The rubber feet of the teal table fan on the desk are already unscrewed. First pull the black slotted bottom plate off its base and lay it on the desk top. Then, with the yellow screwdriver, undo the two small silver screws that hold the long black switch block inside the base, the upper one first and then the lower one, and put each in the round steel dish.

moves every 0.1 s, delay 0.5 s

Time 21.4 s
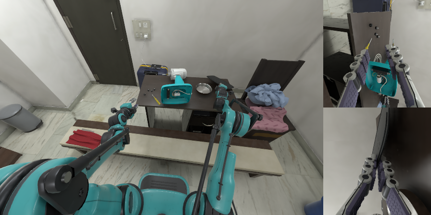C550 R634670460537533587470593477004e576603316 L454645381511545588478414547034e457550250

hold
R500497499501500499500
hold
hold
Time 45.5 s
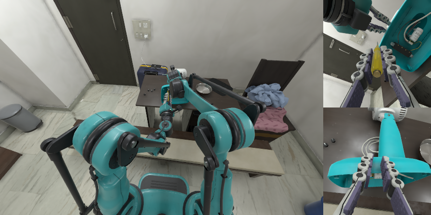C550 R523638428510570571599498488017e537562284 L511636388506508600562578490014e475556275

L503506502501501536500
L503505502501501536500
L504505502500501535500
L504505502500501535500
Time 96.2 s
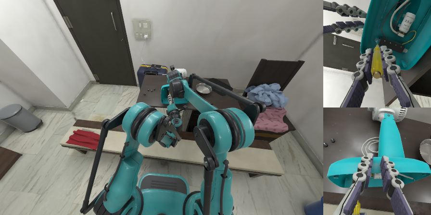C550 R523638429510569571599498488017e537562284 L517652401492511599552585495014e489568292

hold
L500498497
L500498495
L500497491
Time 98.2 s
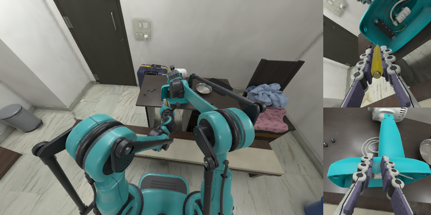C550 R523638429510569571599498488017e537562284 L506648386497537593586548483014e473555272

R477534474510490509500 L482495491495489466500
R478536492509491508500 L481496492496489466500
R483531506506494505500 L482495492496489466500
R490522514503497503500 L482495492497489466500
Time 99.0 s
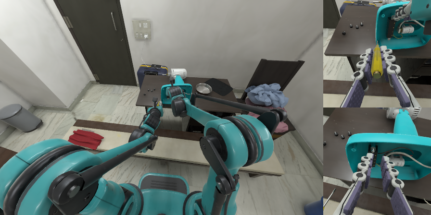C550 R515649416495560580600509500017e538559278 L493646381512546588594467505014e460551255

L488496494499491478500
L493497496499495486500
hold
hold
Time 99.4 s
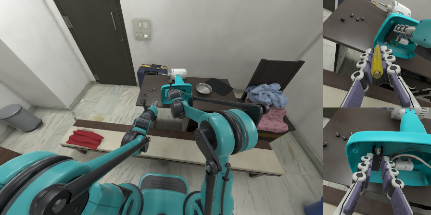C550 R514653419493559580599510501017e537561282 L487645378517544588573434518014e458550251

hold
hold
R500498500500500500494
R500498501501500500500
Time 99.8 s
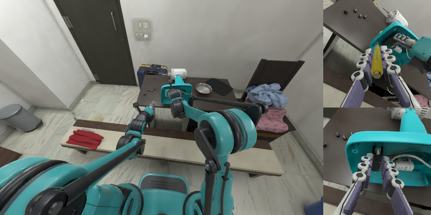C550 R514653419493559580599510501017e537561283 L484645377519541589557422524014e458550250

R499498504
R499499506
R499499507
R500499507
L500498499
hold
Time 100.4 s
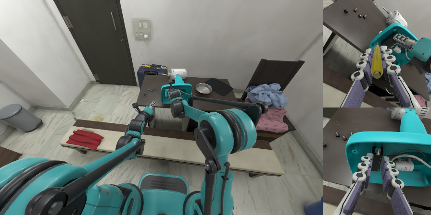C550 R514653420493559580599510501012e537562283 L484645376519541589556421524014e458550250

hold
hold
R500499499500500500489
hold
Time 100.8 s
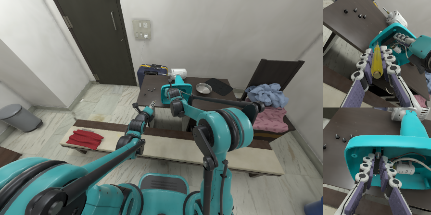C550 R514653422493559580599510501011e537563285 L484645376519541589557421524014e458550250

hold
R500498499
hold
hold
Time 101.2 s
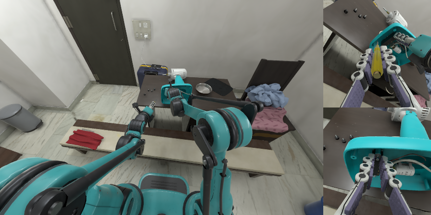C550 R514653423493559581599510501009e537563285 L484645376519541589556421524014e458550250

hold
hold
R499498499
hold
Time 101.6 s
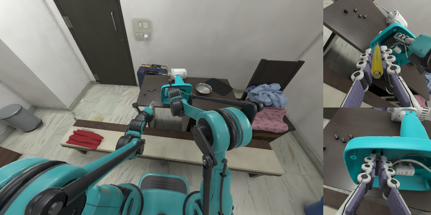C550 R514653423493559580599510501006e537563285 L484645376519541589557421524014e458550250

hold
R499498497
R500498496
R500498493
R500497490
R500497487
R500497487
R501498492
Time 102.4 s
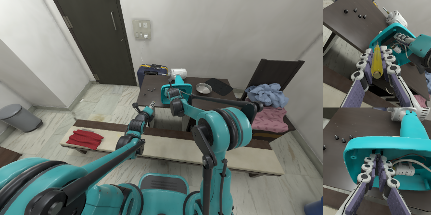C550 R514653423493559581599510501006e537563285 L484645376519541589557421524014e458550250

hold
hold
hold
hold
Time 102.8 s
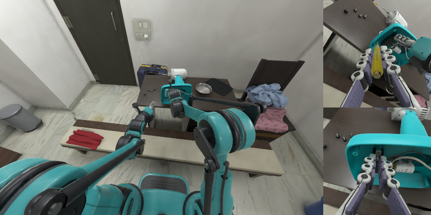C550 R514653419493559581599510501006e537561283 L484645376519541589556421524014e458550249

R502492488
R508486477
R525481475499503499500
R544480481499505499500
R559481490498507498500
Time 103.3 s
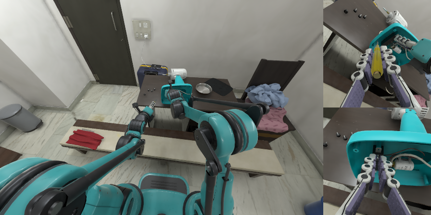C550 R514653418493559580599510501006e537561282 L484645376519541589557421524014e458550250

R566483496498508498500
R568485500498508498500
R569487504498509498500
R569491510498509498500
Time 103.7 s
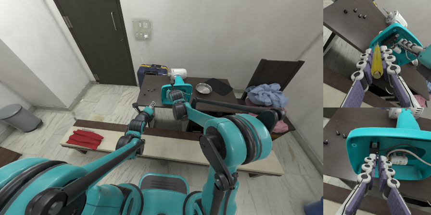C550 R518649413495559580600510500006e539558277 L484645376520541589556421524014e458550250

R567496515498509498500
R565503523498509498500
R561510529498509498500
R556516535498509498500
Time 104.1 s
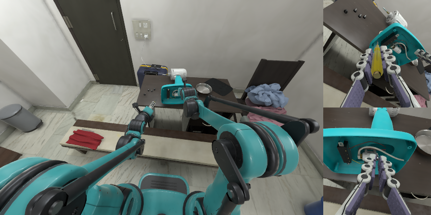C550 R540644412502562579599508491006e544555271 L484645376520541589557421524014e458550250

R551521539498508498500
R546525543498508498500
R542529545498507498500
R538531547499507499500
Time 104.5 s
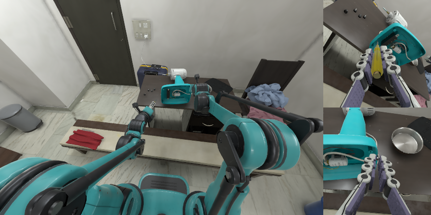C550 R564644419512564576598505480006e549558277 L484645376519541589557421524014e458550250

R536532548499507499500
R534532549499507499500
R533532548499507499500
R529527540499506499500
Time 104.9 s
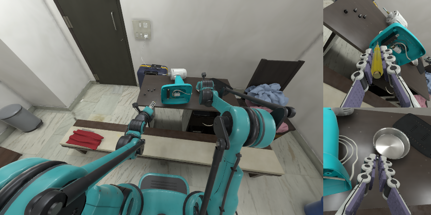C550 R578651431519565573596503472006e553564288 L484645376519541589557421524014e458550250

R522521531499504499500
R513512518500503499500
R505505509
hold
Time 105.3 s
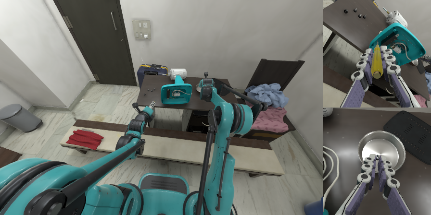C550 R592663449526567570593502464006e558583308 L484645376519541589557421524014e458550249

hold
hold
hold
hold
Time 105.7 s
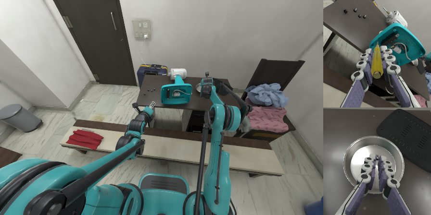C550 R598669457529567568592501460006e560592314 L484645376519541589557421524014e458550249

hold
R499498500
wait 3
R501503504
R503509508
R504517510
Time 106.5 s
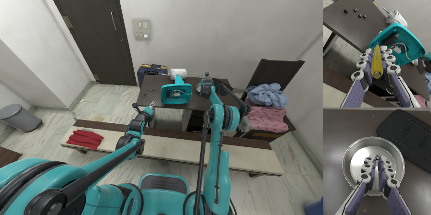C550 R598669458530567568592500460006e560594315 L484645376519541589557421524014e458550249

R504523509
R502525506
R501524502
R500517500
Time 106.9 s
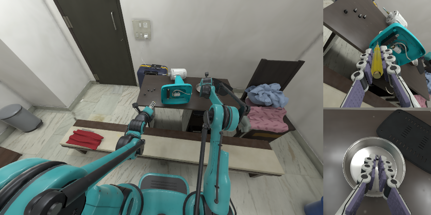C550 R598670459530567568592500460006e560594316 L484645376519541589557421524014e458550249

hold
hold
hold
hold
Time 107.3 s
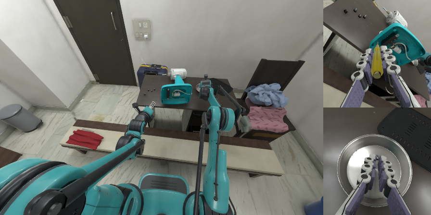C550 R599678462530567568592500460006e561601319 L484645376519541589557421524014e458550249

R499498499500499499511 L503501500500502506500
L506503501501505513500
L510506503501509521500
R499496499500500500500 L513508504500512526500
R498486495 L515509504500513530500
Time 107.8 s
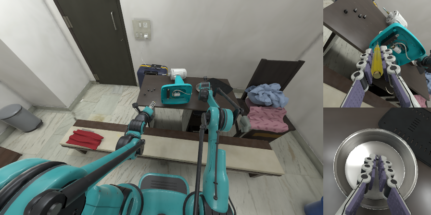C550 R599682462530567568592500460006e562604320 L484645376519541589557421524014e458550249

R495474489 L516509504501513531500
R489459483 L516509504501513532500
R482450479500498500500 L516509504501514531500
R472446479500497500500 L515509504501514531500
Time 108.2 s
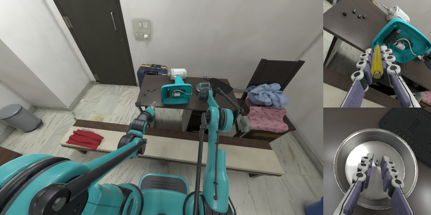C550 R599682462530567568592500461017e561603320 L487647377518544588573434518014e458550252

R465447480500495500500 L515509505501514532500
R460448481500494500500 L515509505502513532500
R457450482499494500500 L516509505502513532500
R455451482499493500500 L516509505502513532500
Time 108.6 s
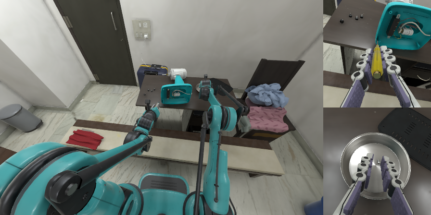C550 R597673458529567568592500461017e560597317 L491650379515549586591460507014e460551255

R454452481499493500500 L516509505502513532500
R453454481500493500500 L516509505502512532500
R451457480500493500500 L516509505503512532500
R447462479500492500500 L516509505503511532500
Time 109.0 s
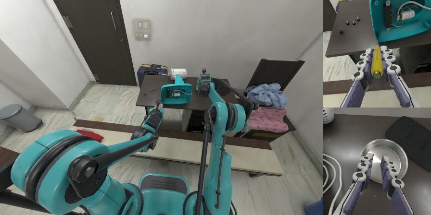C550 R586656452526567570594500466017e556583308 L497654381510552585600496491014e463551261

R445468478499491500500 L516509505503511532500
R442475477499491500500 L516509505503511532500
R440482476499491500500 L516509505503511532500
R438490475499491500500 L516510505504510532500
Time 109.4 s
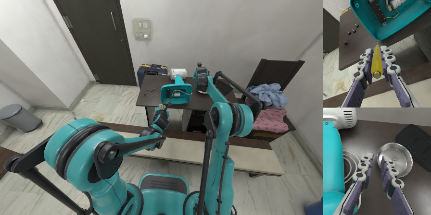C550 R569639445520568571597499474017e550570296 L503658383501552585590537476014e469554269

R438496475499490500500 L517510506504510533500
R438502475499490500500 L517510506505509533500
R442506478499491500500 L517509506505509533500
R456514485499493500500 L517509505505508533500
